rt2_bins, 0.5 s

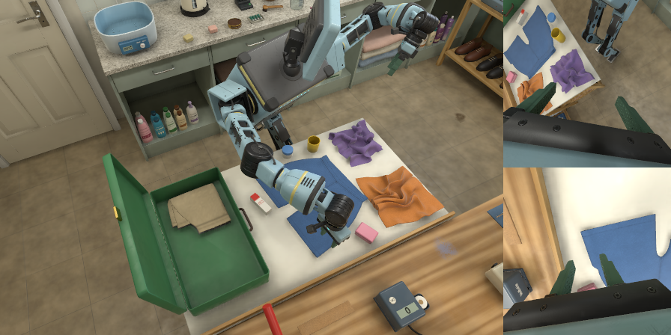R 681 -287 114, 0 0 -100, -100 10 0, 46. L 333 400 276, -8 -49 -87, -49 78 -39, 110. Base. Camera 929 -781 1240, -47 34 -81, 61 79 -3

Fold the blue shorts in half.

0 128 128 128 128 128 128 148 141 113 94 80 187 145 0 128 128 128
